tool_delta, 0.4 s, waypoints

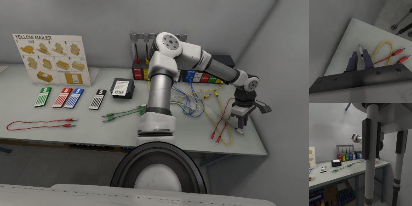R 432 526 250, 28 86 -42, -83 0 -56, 19. Base. Head 4 54. Camera 584, 0 81 59, 100 0 0

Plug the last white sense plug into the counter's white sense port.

R483501541503500495500 B500500500 E499499
